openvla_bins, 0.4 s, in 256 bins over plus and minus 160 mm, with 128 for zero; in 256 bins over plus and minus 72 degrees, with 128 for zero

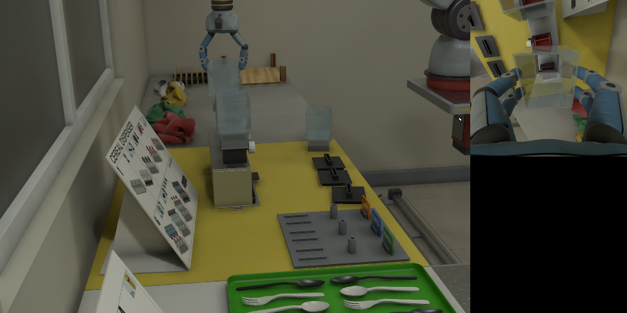R -31 -259 1702, 3 94 33, -100 -1 9, 81, tips 18 -50 146, 18 47 147, -18 47 147, -18 -50 147. Base. Camera 649, -4 -94 -33

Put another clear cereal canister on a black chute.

137 163 108 127 116 124 133 128 128 128 128 128 128 128 128 128 128 128 128 128 128 128
